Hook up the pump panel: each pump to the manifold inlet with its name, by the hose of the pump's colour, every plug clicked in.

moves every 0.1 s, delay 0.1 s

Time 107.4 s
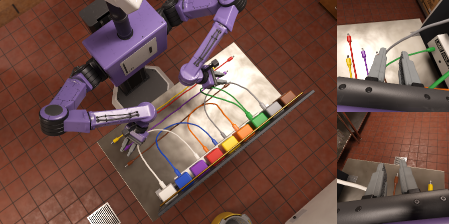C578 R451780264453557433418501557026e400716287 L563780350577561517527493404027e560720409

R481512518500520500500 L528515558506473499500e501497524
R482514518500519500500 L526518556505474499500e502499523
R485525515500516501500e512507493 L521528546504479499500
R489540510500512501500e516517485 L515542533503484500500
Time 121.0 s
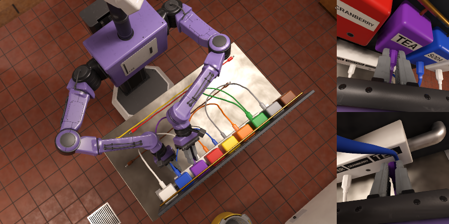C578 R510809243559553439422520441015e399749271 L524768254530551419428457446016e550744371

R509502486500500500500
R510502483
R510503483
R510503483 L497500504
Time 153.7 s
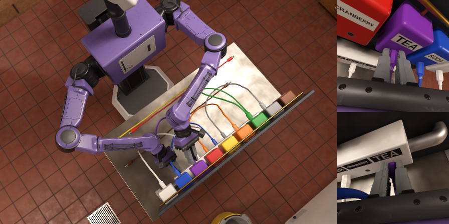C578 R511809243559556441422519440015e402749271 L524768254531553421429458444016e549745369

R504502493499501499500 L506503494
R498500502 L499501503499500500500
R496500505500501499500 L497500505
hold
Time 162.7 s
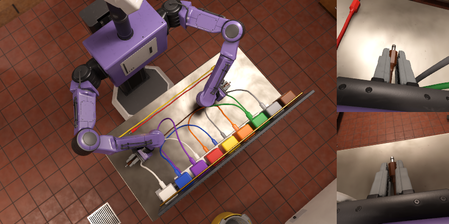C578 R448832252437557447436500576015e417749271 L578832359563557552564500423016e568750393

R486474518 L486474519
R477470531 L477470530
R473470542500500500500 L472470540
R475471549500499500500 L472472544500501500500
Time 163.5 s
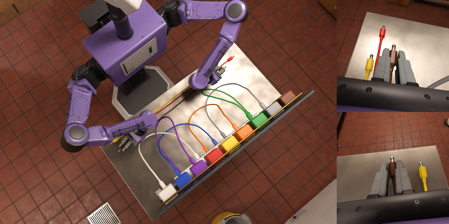C578 R442814272440557444432500573015e411737274 L569814375565558549560500420016e569737407

R547451539501489500500e539463525 L524451510500509500500
R548450539500489500500e538461529 L525451509500509499500
R549450538500488500500e537457537 L525451509501509499500
R549450538500488500500e534460540 L525451509501509499500
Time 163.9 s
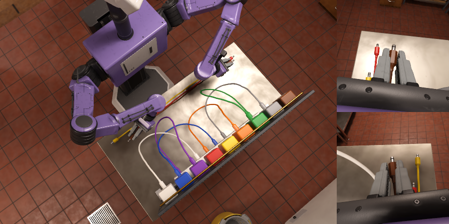C578 R456799284447557437424500565015e422726281 L576800379569558543553500415016e566727421

R550451538500488500500 L525451509500510500500
R550452537501488500500 L525452508500510500500
R554459533501486498500 L524457502500513500500
R559466528501483496500 L523464495500517499500
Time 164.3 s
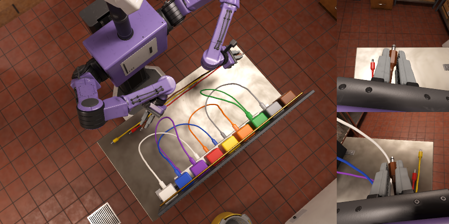C578 R472784296456557431416500554015e432715293 L584785381574558535543500410016e561722437

R565476522500480493500 L523472486500521499500e499516533
R569482518500478491500 L522478480500524499500e506530531
R572486515500477490500 L522482477500526500500e511541529
R574488515501476489500 L521484476500527500500e512549527
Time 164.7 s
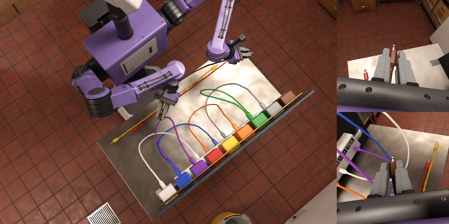C578 R492776303474560424407506536015e440711302 L591776378580558518522500403016e560726448

R575488515501476489500 L520484476500527499500e512553524
R575488515501475488500 L520484476500527499500e509551521
R575488514501475488500 L520483476500527499500e506548518
R575488515501475488500 L519484476500527499500e503543516
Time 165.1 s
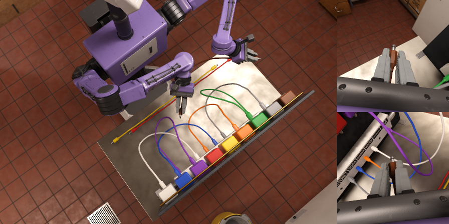C578 R514772308501562422402516512015e447714305 L598771370581558495493500400016e563741455

R575488515501475489500 L519484477499527500500e500537514
R574487516501476489500 L518484477499527500500e498528513
R574487516500476488500 L518484477499527500500e497520510
R574487517500476488500 L517484477499527499500e497515508
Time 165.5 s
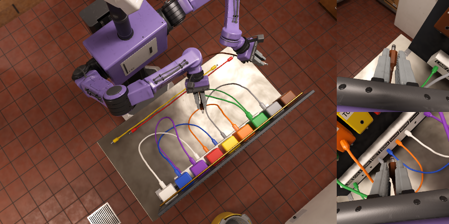C578 R537769313527562426404527488015e454719306 L604766363576558472465500406016e564752460

R574487517500475488500 L517484476499527500500
R574487517501475488500 L516484476499527500500
R573487517501475488500 L516484476499527500500
R571490517501476489500 L515484477499527500500
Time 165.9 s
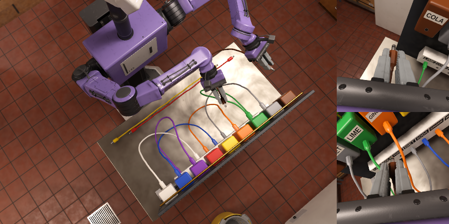C578 R560765319552557436414538464015e461726307 L609761356566558451440500420016e563756461

R562502512501480490500 L512489476500523500500
R551519505500484492500 L507495475500518500500
R536540497 L501507467
R524558490 L497517459
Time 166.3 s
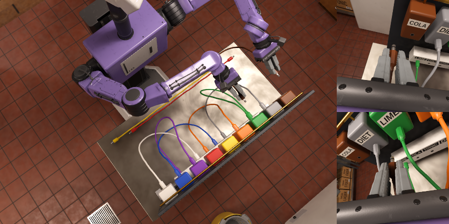C578 R577764322567553448426545450015e467736309 L613758349553558438424500435016e564754460

R516570486 L495524454
R511576483 L496525454
R506575481 L500521462
R502572479 L503516472
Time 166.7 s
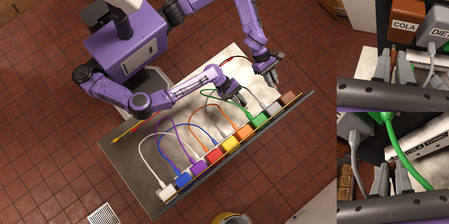C578 R584783319571551451430546446015e471747308 L612764336551558436421501438016e566746453

R497562475 L504509484
R495551474
R497535476 L501501497
R499523481
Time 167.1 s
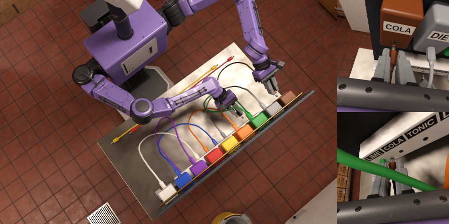C578 R585803312571551451430546446015e471758305 L613768329550558436421500439016e568742447

R501512488
hold
hold
hold
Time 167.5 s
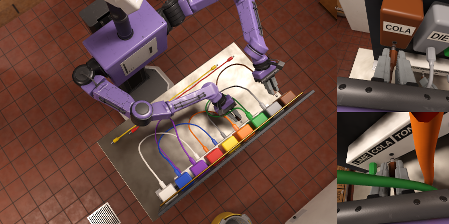C578 R584809307571551451430546446015e470762303 L613768329550558436421500438016e568742446

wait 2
R503500496501499500500 L502500495500501500500
R506500492500498499500 L505500492
R508500489 L508500488
R509500488 L508500487
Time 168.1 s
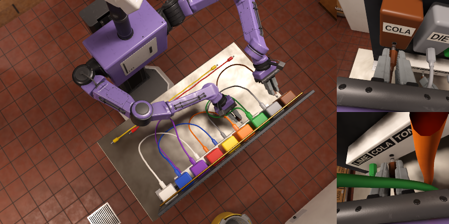C578 R585809307571551451430546446015e470762303 L614768329550558435421500439016e568742446

R507500490 L507500490
hold
R505500493500499500500
hold
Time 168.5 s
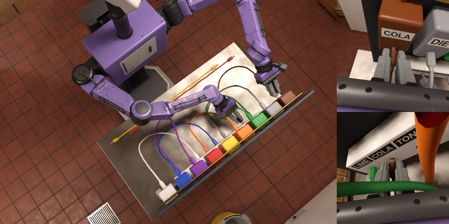C578 R586809305572550452431547445015e470763303 L615768327550558436421500439016e568740443

hold
hold
hold
R508502488 L507502490499501499500
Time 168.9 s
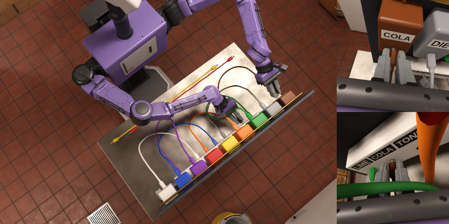C578 R586809304572550452431547445015e470763303 L616768326550558436421500439016e568740442

R512503483 L511503485
R514504479499500499500 L514504481498500499500
R515505477 L516505479
R515505477 L516505479
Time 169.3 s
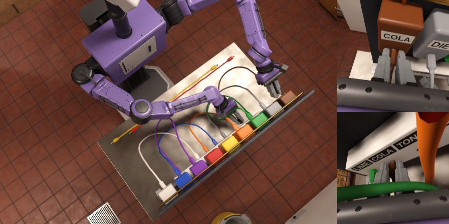C578 R587809304572550452431547445015e470764304 L616768326549558435420500439016e569740440

hold
R512505480500500500500 L513505483498501498500
hold
hold
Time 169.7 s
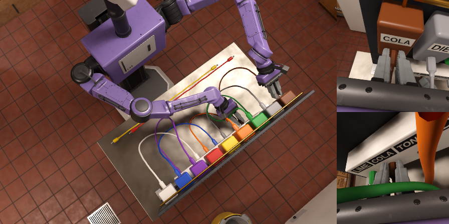C578 R588809303572549451431547445015e471765305 L617768325549558435421500439016e569739439

hold
R504503492501499501500 L505503493499501498500
R498501502 L497501502499501499500
R496500504 L496501504
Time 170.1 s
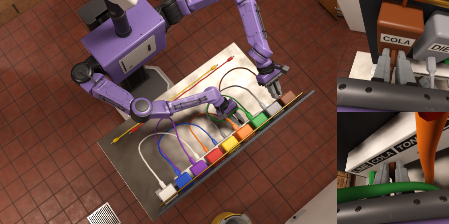C578 R588809303572549451431547445015e471765304 L617768325549558435421500439016e569739439

R496500504 L496501504499500499500
hold
R497500503 L496500502
L496500503
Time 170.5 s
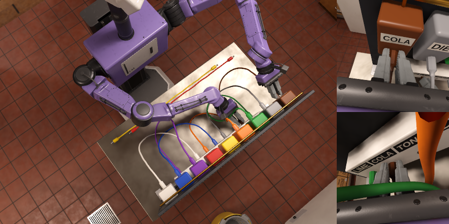C578 R588809303573548451431547444015e470763303 L617768325550557435421500439016e569741442

R497500503502499502500
R497500504
L496500504
hold
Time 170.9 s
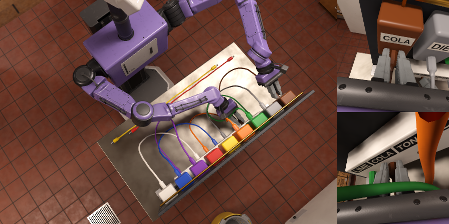C578 R588809303573548451431547444015e470763303 L617768325550556434421500439016e569741443

R498498502500500500500 L498498502500500500500 B500500500
hold
hold
hold
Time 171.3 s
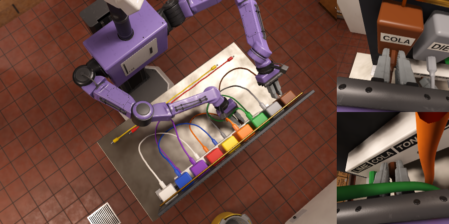C578 R588809303573548451431547445015e470763304 L617768325550556434420500439016e569741443

R499499501500500500500 L498499501
hold
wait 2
R499499500 L499499500
hold
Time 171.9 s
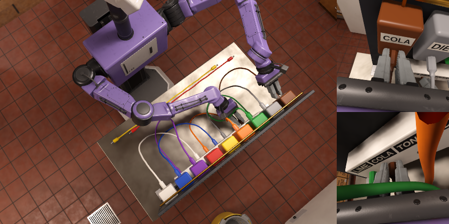C578 R588809303572548450431547445015e470763304 L617768325550557434421500439016e569741442

hold
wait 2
R499499500500500500511 L499499500500500500511
hold
hold
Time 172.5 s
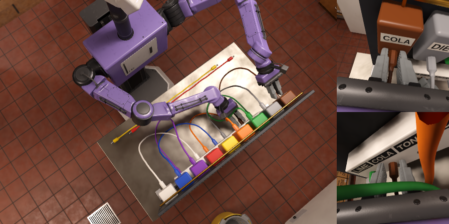C578 R588809303572548450431547445027e470763304 L617768325550557435421500439020e569741442

hold
R499499502501499501500 L499498503
R495494508503498502500 L495492510501500501500
R491484514 L492483522
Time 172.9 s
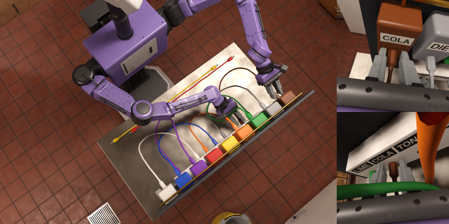C578 R587809303572548450431547445026e470763304 L616767325550557434420500439027e569741442

R489469520 L492474534
R489455523 L495471545
R491443525 L500474553500498500500
R493437525 L501484552500494500500
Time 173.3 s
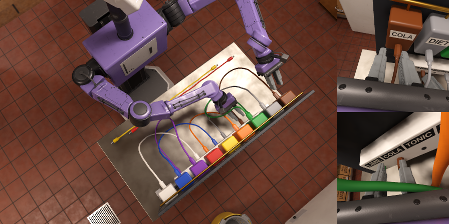C578 R584799309572550452431547445026e469758302 L614760336550557435421500439027e567743450

R495433525 L498497543500489500500
R495432525 L494508533501484500500
R495432524 L491515526501481500500
R489439521500502501500 L489517523500479500500
